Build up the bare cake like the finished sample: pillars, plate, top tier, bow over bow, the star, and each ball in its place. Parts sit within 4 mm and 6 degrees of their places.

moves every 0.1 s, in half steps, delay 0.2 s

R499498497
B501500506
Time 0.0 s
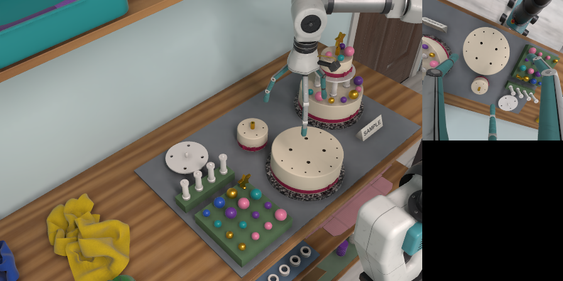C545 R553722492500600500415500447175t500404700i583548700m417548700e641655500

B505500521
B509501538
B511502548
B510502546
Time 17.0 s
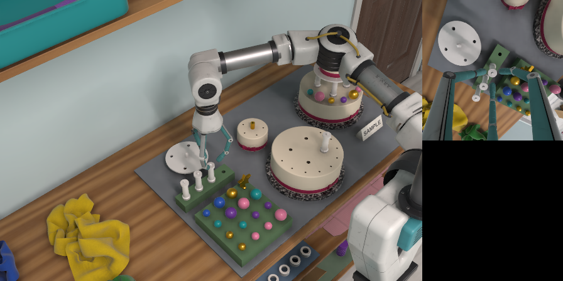C545 R489760480500600500567500425036t500476700i521512700m479512699e575681503

R501562498t500503500i497499500m502499500
R499560497t500504499i495498499m504498499
R500552496t500505499i493496498m507496498
R499542497t500503500i497498500m503498500
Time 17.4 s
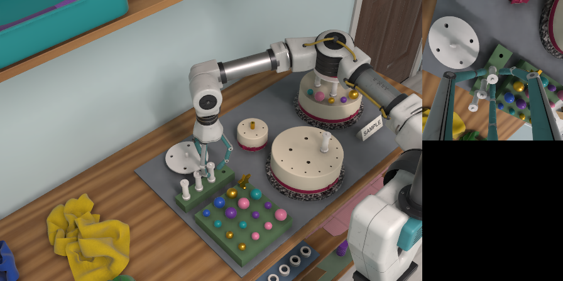C545 R490770480500600500567500425031t500478699i519511699m481511699e575686504

R502530497t500502500i497498500m503499500
R501518498t500500501i501500501m499501501
Rt500502500i498499500m502499500
Rt500505498i494497498m506496498
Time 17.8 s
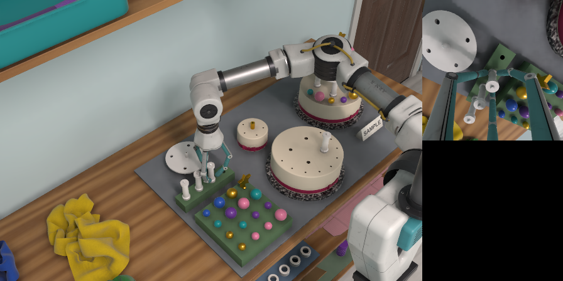C545 R490776480500600500567500425023t500481699i515509699m485509699e574689504

Rt500502500i499499500m501499500
Rt500503501i498498501m502499501
Rt500500501i499499500m501500500
Rt500505498i493496498m507496498
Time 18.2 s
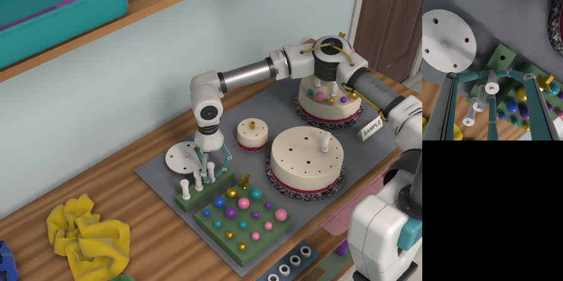C545 R490777480500600500567500425018t500484699i513507699m487508699e574689504

Rt500504498
Rt500505498i493496498
hold
hold
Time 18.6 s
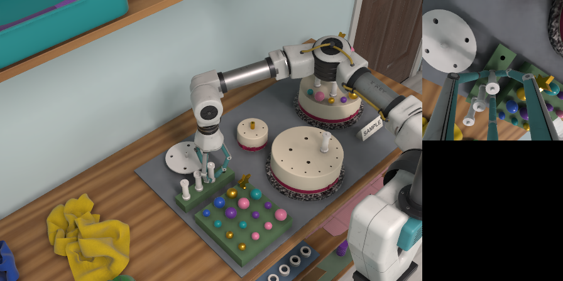C545 R490777480500600500567500425015t500485699i511506699m488507699e574689504

R499486497t500504499m506496498
R499472497
R499454497
R502444497
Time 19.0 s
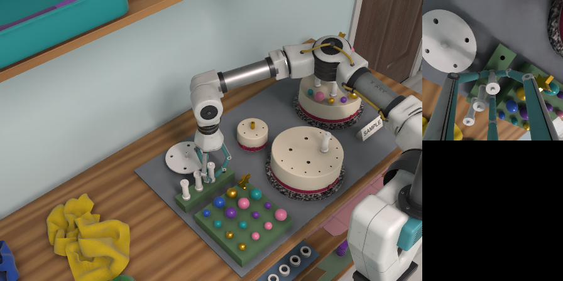C545 R490775480500600500567500425015t500485699i511506699m488507699e574688504

R512444500
R526450507
R549458516e547470522
R573460523
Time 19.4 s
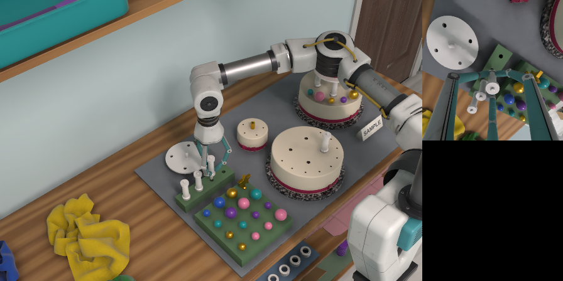C545 R491767480500600500566500425015t500485699i511506699m488506699e576684505

R595460532
R614456539
R625454544
R633452546
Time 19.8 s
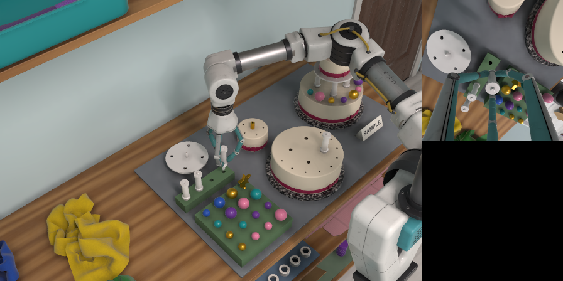C545 R504761485500600500567500425015t500485699i511506699m488506699e590679511

R636454546
R639458545
R639464545
R641470546e649500509
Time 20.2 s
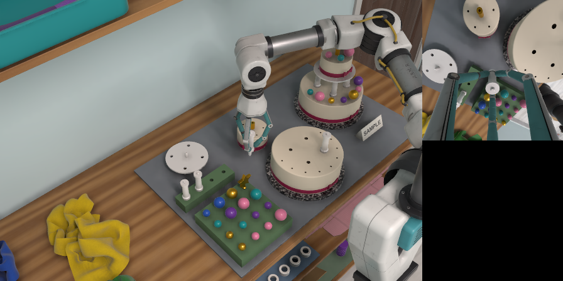C545 R526754493499600500567501425015t500485699i511506699m488506699e612677516

R641476546
R637482544i495495498
R624488539
R608492534
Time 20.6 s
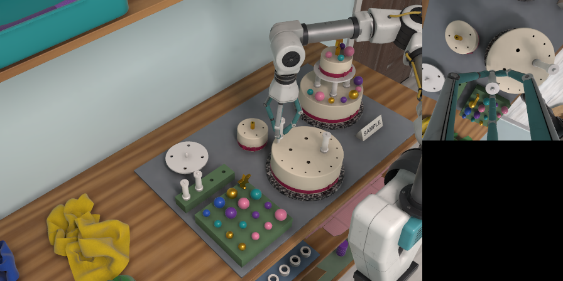C545 R548750501499600500567501425015t500485699i511506699m488506699e636677517

R581500524
R559504515
R534506506
hold
